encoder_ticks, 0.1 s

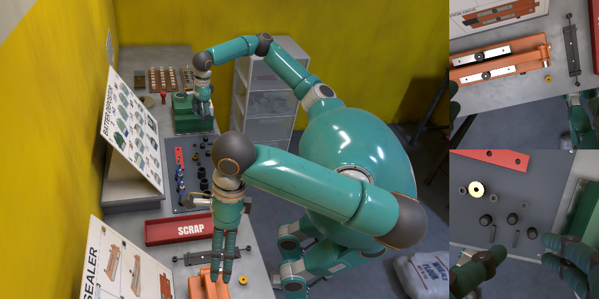R joints 134 73 -94 96 112 -88 106, 528 -224 141, -1 0 -100, 54 -84 0, 34, tips 0 -26 145, 12 25 147, -12 25 147. L joints 40 132 1 86 -50 104 -81, 393 464 301, 0 0 -100, 0 -100 0, 126, tips 0 75 145, 12 -74 147, -12 -74 147. Torso joints 377. Base. Camera 397 858 862, 2 -78 -63, -99 -8 7
3572,2881,973,3144,3318,1047,3257,34,0,-26,145,12,25,147,-12,25,147,2500,3547,2059,3032,1474,3233,1126,126,0,75,145,12,-74,147,-12,-74,147,377,0,0,2048

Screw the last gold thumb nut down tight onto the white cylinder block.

3547,2852,998,3147,3303,1053,3108,34,0,-25,145,12,25,147,-12,25,147,2501,3546,2058,3032,1474,3234,1126,126,0,75,145,12,-74,147,-12,-74,147,377,0,0,2048
